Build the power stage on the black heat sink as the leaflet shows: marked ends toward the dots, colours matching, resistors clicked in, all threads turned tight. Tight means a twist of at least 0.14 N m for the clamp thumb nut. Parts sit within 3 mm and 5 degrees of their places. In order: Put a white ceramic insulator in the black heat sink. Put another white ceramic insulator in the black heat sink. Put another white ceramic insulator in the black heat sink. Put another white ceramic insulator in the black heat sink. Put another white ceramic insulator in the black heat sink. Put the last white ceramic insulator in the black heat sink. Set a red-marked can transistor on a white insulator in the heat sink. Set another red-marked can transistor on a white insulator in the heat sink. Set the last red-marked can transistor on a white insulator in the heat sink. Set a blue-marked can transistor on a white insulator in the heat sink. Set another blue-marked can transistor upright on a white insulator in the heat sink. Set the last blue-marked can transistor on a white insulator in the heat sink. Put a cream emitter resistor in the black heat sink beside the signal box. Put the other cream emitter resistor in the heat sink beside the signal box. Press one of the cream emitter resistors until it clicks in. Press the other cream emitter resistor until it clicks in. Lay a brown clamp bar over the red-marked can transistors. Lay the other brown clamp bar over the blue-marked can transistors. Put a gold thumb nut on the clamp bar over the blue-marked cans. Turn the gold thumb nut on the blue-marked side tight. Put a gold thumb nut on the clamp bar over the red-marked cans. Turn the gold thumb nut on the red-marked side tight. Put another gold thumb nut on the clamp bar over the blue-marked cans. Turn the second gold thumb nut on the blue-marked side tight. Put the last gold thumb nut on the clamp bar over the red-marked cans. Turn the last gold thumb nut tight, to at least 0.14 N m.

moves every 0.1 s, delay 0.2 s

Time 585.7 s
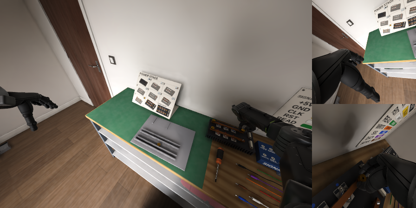C541 R645644354501600501600499492019t510523604i519554605m504555606r492536547l482535543e611572285 L406563311500600499513499401081t513510603i518411604m503410605r489410602l476412586e370543226

R499499497500431500500t502498500m501503499r500498505l501497504
R499499497500434500500r500499503l500499503
R499499497500438500500r500498504
R500499498500444501500r500499503l500500501
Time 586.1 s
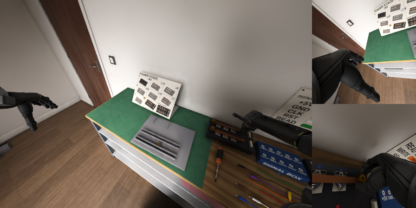C540 R644644354500600500576500565025t512521604i520557605m505559605r492534551l482533546e620566271 L406563311500600500513500401081t513510603i518411604m503410605r489410602l476412586e370543227

R502498499501451500500l500500501
R503497500502456500500r500500502
R503497501502458500500l500500501
R501497501502453500500r500500502l501499503
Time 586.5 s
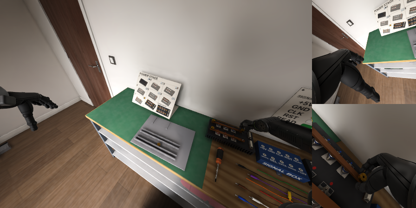C541 R644644353499600498526502597025t512520604i520557605m505559605r492533554l481533547e622565267 L406563311500600500513499401081t513510603i518411604m503410605r489410602l476412586e370543227

R501498501502448500500
R498498500502455501500
R497499499502472501500
hold
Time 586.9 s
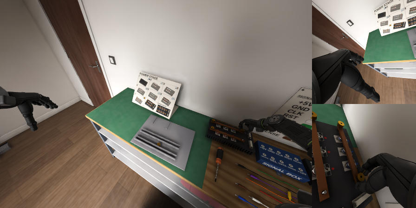C540 R645644354500600499472501596025t512520604i520557605m505558605r492533556l482532550e617573275 L406563311500600500513500401081t513510603i518411604m503410605r489410602l476412586e370543227

R498499498501496500500
hold
hold
hold
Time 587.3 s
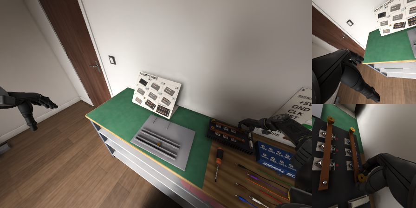C541 R645644354499600500462499592025t512520604i520557605m505558605r492533556l482532550e615575277 L406563311500600500513500401081t513510603i518411604m503410605r489410602l476412586e370543227

Rt500503500i500497500m500497500
Rt500505500i500495500m500495500
Ri500495500
Rt501500500i500495500m500495500
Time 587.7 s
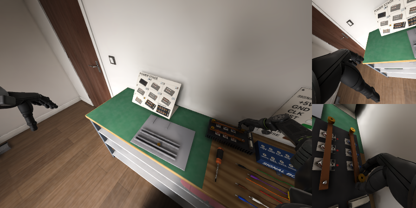C541 R645644354499600500462499592021t512522604i520555605m505556605r492533556l482532550e615575277 L406563311500600500513499401081t513510603i518411604m503410605r489410602l476412586e370543227

Ri500495500m500495500
Ri500499500m500495500
hold
Rt500506499i499497499m500499499r500501499l500501499
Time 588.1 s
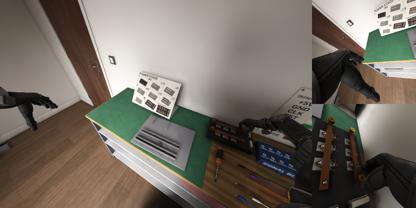C541 R645644354499600500462499592017t513522605i520551606m505551606r492533556l482532550e615575277 L406563311500600500513500401081t513510603i518411604m503410605r489410602l476412586e370543227

Rt501512497i499494498m500497498r500500498l500500498
Rr500500497l501500498
R500499499500504500500i499494498m500496498l501500498
R500499499499521500500t501509498r500500497l501500498
R500499499499538499500l500500498
R499499498500547499500r500500498l500500498
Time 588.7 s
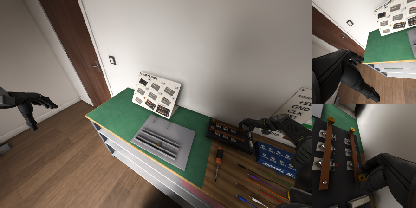C541 R645644354499600500465500594014t512524604i520551605m505550605r492533553l483533548e616574275 L406563311500600500513500401081t513510603i518411604m503410605r489410602l476412586e370543227

R499499498502546500500t501510497i499493498m500496498r500500498l500500498
R498499498502543501500t502511497m500495498r500500498
R498499499502544501500t502512496i498491497m500494497r500500498l500501498
R498499499501547500500m500493497r500501498
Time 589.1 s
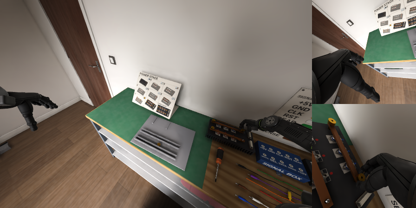C541 R645644354500600499515501599014t512525604i521551605m505551605r492533550l483533545e622566268 L406563311500600500513500401081t513510603i518411604m503410605r489410602l476412586e370543227

R499498500501550499500t503511497
R500498500501556498500l500501499
R500498500501562498500
R500498500501566498500r499501499
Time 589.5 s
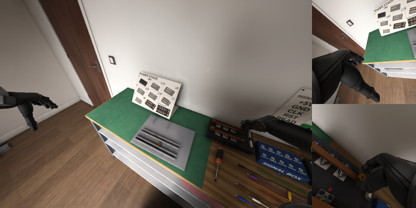C541 R644644353498600499564502577014t511525604i520551605m505552605r492534548l482534544e621566269 L406563311500600500513500401081t513510603i518411604m503410605r489410602l476412586e370543227

R499498501500567498500e470518544
R499498500500565498500t504513497
R498499500499562499500
R497498499499546499500t503514496i499495498r500501499l500501500e460509545
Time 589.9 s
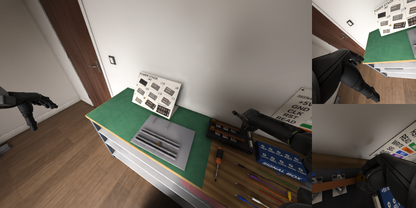C540 R645644354499600501599501513014t512524604i520550605m505551605r491535548l482535543e613572282 L406563311500600500513500401081t513510603i518411604m503410605r489410602l476412586e370543227

R497498498499527500500
hold
hold
Rt502511496i499494498m499491496
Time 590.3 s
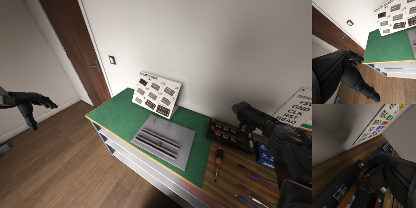C541 R645644354500600501594500465013t513526604i520549605m506552605r491536547l482535543e604574292 L406563311500600500513500401081t513510603i518411604m503410605r489410602l476412586e370543226

R498498499
Rt501507498i499496499m500495498
R498498499500498500500t500501500i500499500m500499500
R498498499500493500500t500499500i500501500m501501500
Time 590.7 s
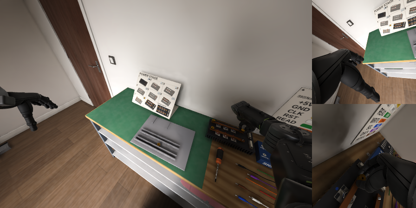C541 R645644354500600500593500463013t513526604i520550605m505552605r491536547l482536543e603574293 L406563311500600500513500401081t513510603i518411604m503410605r489410602l476412586e370543226

R498498499500482500500t500498500i500501500m500501500
R499499499500467500500t500498500i500502499m500502499
R500499498500451500500t500497500i500502499m500502499
R500499498500439500500i500503499m500503499
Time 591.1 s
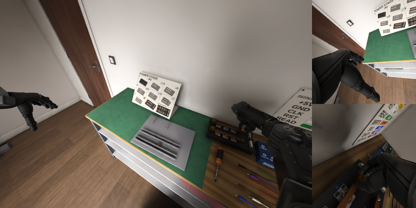C541 R645644354500600500597500475017t513524604i520552606m506555606r491536547l482536543e608573288 L406563311500600500513500401081t513510603i518411604m503410605r489410602l476412586e370543226

R500499497500432500500m500502500
R499499497500431501500t500499500i500504500m500502500r500498502l500500502
R499499497500434501500i500503501r500498505l501498504
R499499498500438501500r500499504l501497504
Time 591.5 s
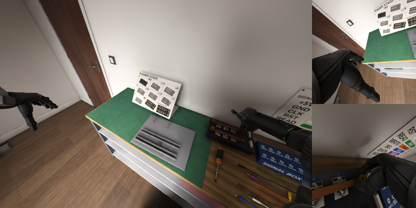C541 R645644354500600500590500543022t513522604i520555604m505557605r491536547l482536543e619567273 L406563311500600500513500401081t513510603i518411604m503410605r489410602l476412586e370543227

R501498499501445500500t499499501r500500503l501498504
R502497500502452500500r500500502l500500502
R503496500503457500500l500500502
R502497501502457500500r500500502
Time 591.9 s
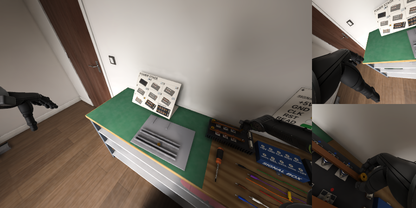C540 R644645353499600498541502591025t513521604i520558605m506558605r492534552l482533548e622565268 L406563311500600500513500401081t513510603i518411604m503410605r489410602l476412586e370543227

R502497501502452500500
R501498500502448500500r500500502l500500501
R498498499503458501500r500500502
hold
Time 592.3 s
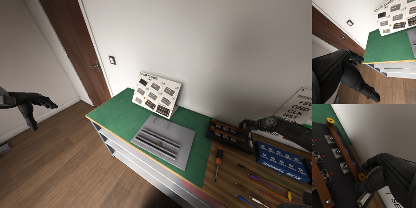C540 R645644354500600498490502600025t512521605i520558605m506558605r492534554l482533549e619571272 L406563311500600500513500401081t513510603i518411604m503410605r489410602l476412586e370543227

hold
R499499498500497500500
hold
hold
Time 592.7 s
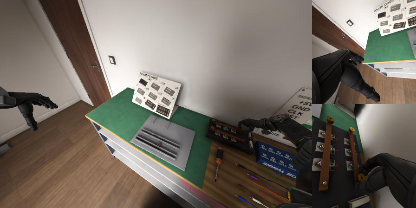C541 R645644353499600500462499593025t512521605i520558605m506558605r492534556l482533550e615575277 L406563311500600500513499401081t513510603i518411604m503410605r489410602l476412586e370543226

hold
hold
Rt500506500i500495500m500496501
hold
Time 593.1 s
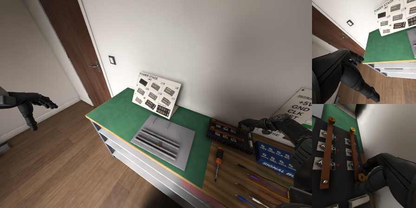C541 R645644353499600500462500592025t512521605i520558605m506558605r492534556l482533550e614575278 L406563311500600500513500401081t513510603i518411604m503410605r489410602l476412586e370543227

Rt500507500i500494500m500495500
R499499499t500501500i499494500m500494500
Ri499494500m500494500
Rt500506498i499498499m500498499
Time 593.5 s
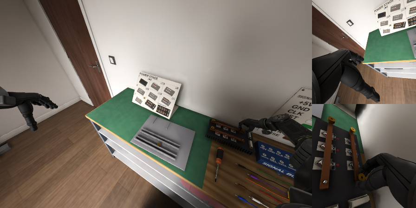C540 R645644354499600500462500592016t512525605i521553606m506554606r492534556l482533550e614575278 L406563311500600500513500401081t513510603i518411604m503410605r489410602l476412586e370543227

Rt501513496i499497498m500498498r500500499l500500499
Rt502519494i499495497m499496497r500500497l501500498
R500499499500507500500i499494498
R500499500500523499500t501516495i499493498m499494497l501500498
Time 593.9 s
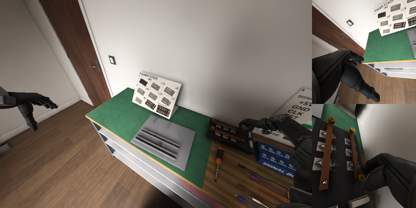C541 R645644353499600500462500592015t513525605i520552605m506553605r492534555l482533549e615575278 L406563311500600500513500401081t513510603i518411604m503410605r489410602l476412586e370543227

R500499500500540499500r500500498l500500498
R499499499501546500500m500496498r500500498
R499499499502546500500r500500498l500500498
R499499500502543501500
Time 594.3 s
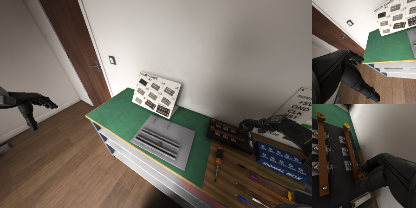C540 R645644354500600498490502599013t512526605i520552605m504551604r492534552l482533547e621569270 L406563311500600500513500401081t513510603i518411604m503410605r489410602l476412586e371543227

R498499500502544501500r500500498l500501498
R499499500502547500500
R500498501501551499500
R500498501501557499500t505514496i498492497m500494498r500501498l500501498
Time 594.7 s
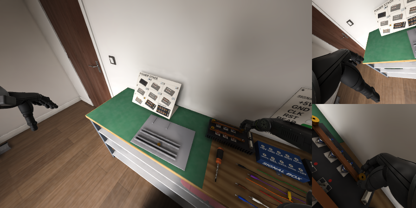C540 R644644353499600499540501592012t510527604i520552605m505553605r492534550l482534545e622565267 L406563311500600499513499401081t513510603i518411604m503410605r489410602l476412586e370543227

R501498501501563499500
R501498501501566498500
R500498500500567498500
R500498500500566499500t506516495i499494498m501496499r500501499e462518550
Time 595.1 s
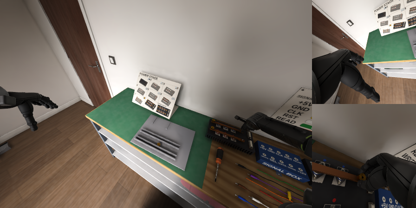C540 R645644354499600500588501548012t510526605i520551605m504552604r492534548l482535543e618569275 L406563311500600500513500401081t513510603i518411604m503410605r489410602l476412586e370543227

R499499499499562500500
R499498499499545500500e460506544
hold
R499498499500510500500m500494497r499501500
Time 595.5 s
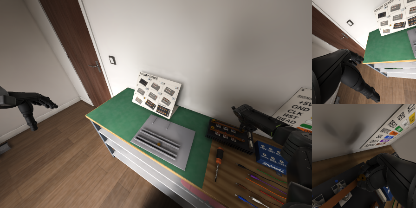C540 R645644354500600501597500477013t510526605i520550605m505552605r492535547l482535543e606575290 L406563311500600500513500401081t513510603i518411604m503410605r489410602l476412586e371543227

hold
hold
hold
R499499499499499500500t504508498i499497499m500496499
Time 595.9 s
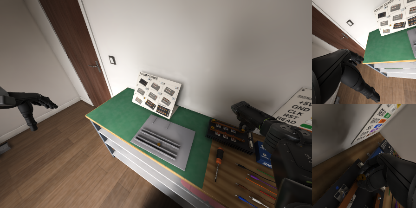C541 R645644354500600501593500464013t510527605i520551605m505553605r491536547l482535543e603574293 L406563311500600500513500401081t513510603i518411604m503410605r489410602l476412586e370543227

R499499499499496500500t500501500i500499500m500499500
R499499499500486500500t500499500i500501500m500501500
R500499499500473501500t500498500i500501500m500501500
R500500498500455501500t501498500i500502500m500502500
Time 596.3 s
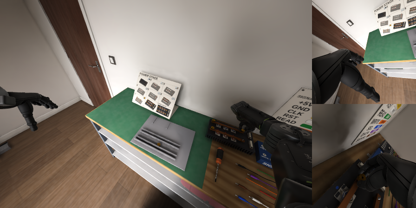C541 R645644354501600500595499469015t510526605i521551605m505554606r491536547l482535543e605574291 L406563311500600500513500401081t513510603i518411604m503410605r489410602l476412586e370543227

R500500497500442501500t500497500i500503500m500502499
R499499497500433501500t501495500i500505500m500504500r500500501l500500501
R499499496500430500500t502495499m500502499r500500503l500498504
R499499497500433500500t502497499m500501500r500499503l500499503
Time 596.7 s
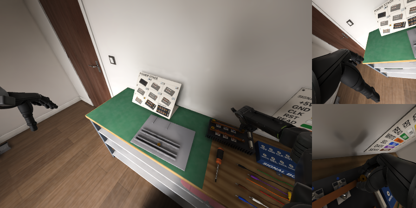C541 R645644354500600501596500528022t510522605i521555605m505557605r491536547l482535543e617569277 L406563311500600500513499401081t513510603i518411604m503410605r489410602l476412586e370543226

R499499497500437501500t501500500i499502500r500498505l501499505
R500499498500443501500r500499503
R502498499501450500500r500500503l501499503
R503497500502456500500r500500502
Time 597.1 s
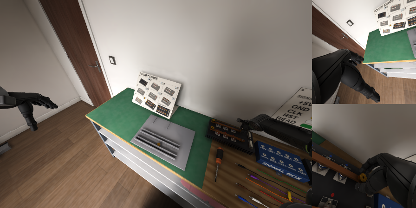C540 R644645353499600498551502586026t512520604i520558605m505558605r491534552l482533548e622565268 L406563311500600500513500401081t513510603i518411604m503410605r489410602l476412586e370543227

R503497500502458500500l500500501
R501497501502454500500r500500501l500500501
R501497501502448500500r500500501
R498498500502454501500
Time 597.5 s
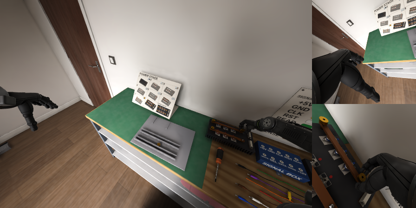C540 R645644353500600498502502600026t512520605i520558605m505558605r491534554l482533549e621568269 L406563311500600500513500401081t513510603i518411604m503410605r489410602l476412586e370543227

R497499499503470501500
hold
hold
R499499498500499500500
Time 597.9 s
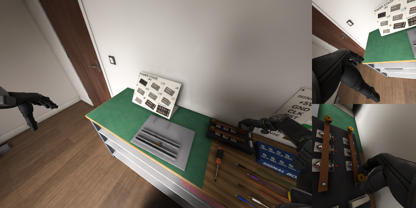C541 R645644354499600500463499593026t512520605i520558605m505558605r491534555l482533550e615575277 L406563311500600499513499401081t513510603i518411604m503410605r489410602l476412586e370543226

hold
hold
R499499499
hold
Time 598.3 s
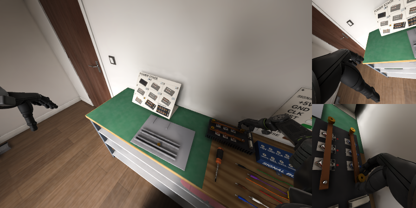C540 R645644354499600500462499592026t512520605i520558605m505558605r491534555l482533550e614575278 L406563311500600500513500401081t513510603i518411604m503410605r489410602l476412586e370543227

hold
Rt500504500i500498500m500497500
Rt500506500i500496500m500495500
R500499499i500496500m500495500
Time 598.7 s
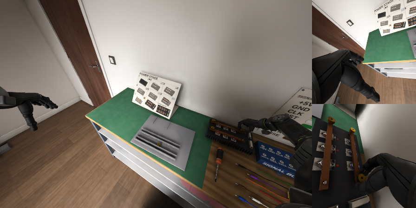C541 R645644354499600500462499592025t512521605i520558605m505558605r491534555l482533550e615575278 L406563311500600500513500401081t513510603i518411604m503410605r489410602l476412586e370543227

Rt500505500i500496500m500495500
Rt500500499i500496500m500495500
Ri500496500m500495500
Rt500504499i500499500m500499499
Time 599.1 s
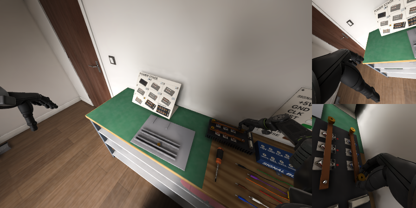C540 R645644354499600500462500592016t512524605i520553605m505552606r491534555l482533550e614575278 L406563311500600500513500401081t513510603i518411604m503410605r489410602l476412586e370543227

Rt501511498i500498499m500498498l500500499
Rt502516496i499496498m500496497r500500498l501500498
Rt502517495i499495498m500495498
R499499499500503500500t501515496i499494498m500494498r500500498l501500498
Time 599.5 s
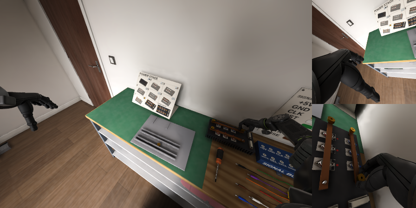C541 R645644354499600500462500592014t512526605i520553605m505551605r491534554l482533549e614575278 L406563311500600500513500401081t513510603i518411604m503410605r489410602l476412586e370543227

R499499500500518499500r500500498l501500498
R499499500499535499500r500500498
R499499499500545500500t502515495r500500498l500500498
R498499498501546500500
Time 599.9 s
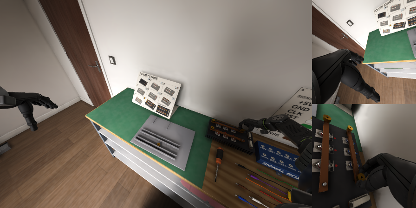C541 R645644354500600499478501598013t512526605i520552605m506550605r492534552l483533547e618572273 L406563311500600500513500401081t513510603i518411604m503410605r489410602l476412586e370543227

R498499499502544501500r500500498l500500498
R498499500502544501500
R498499500502546501500
R498498501502550500500t504513496m499493497r500501498l500501499
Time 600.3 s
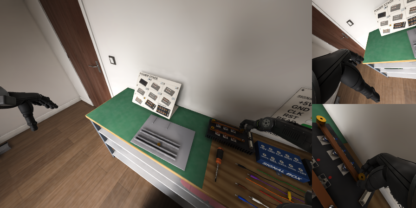C540 R645644353500600499530501595013t511527604i520553605m506552605r492534550l482533545e622566267 L406563311500600500513499401081t513510603i518411604m503410605r489410602l476412586e370543227

R499498501501556499500
R500498501501561498500
R500498501501565498500
R500498501500567498500
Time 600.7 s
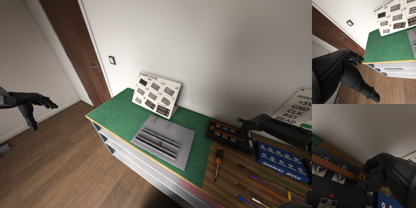C540 R644644354499600500579501561013t511527604i520553605m505552605r492535548l482534544e620567271 L406563311500600500513500401081t513510603i518411604m503410605r489410602l476412586e370543227

R499498501500565499500e465518548
R499499500499562500500t506515496m500494498r500501499l500501499
R498499500499551500500e457509548
R498498499499532500500
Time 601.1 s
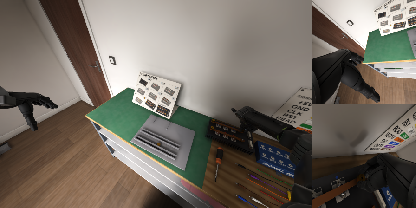C540 R645644354500600501600500491013t510525605i520551605m505551605r492535548l482534544e611574285 L406564311500600500513500401081t513510603i518411604m503410605r489410602l476412586e371543227

hold
R499499500500506500500
R499499499
hold
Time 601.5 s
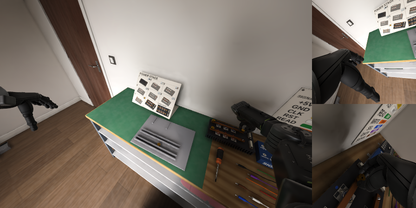C541 R645644354501600500593499464013t511527605i520552605m505552606r492536547l482535543e604574292 L406563311500600500513500401081t513510603i518411604m503410605r489410602l476412586e370543227

hold
R500499500499500500500t506511497i499495499m500494497
R500499500500497501500t502504499i500498499m500498499
R500499500500489501500t500499500i500501500m500501500
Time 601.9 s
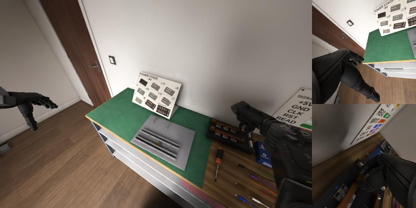C540 R645644354501600500593499464013t511527605i520553605m505552606r492536547l482535543e603574293 L406563311500600500513500401081t513510603i518411604m503410605r489410602l476412586e370543227

R500499499500478501500t500499500i500501500m500501500
R500500499499461501500t501498500i500502500m500501500
R500500498499446500500t501498500i500503500m500501500
R499500497500437500500t501495500i500505500m500504499r500500501l500500501
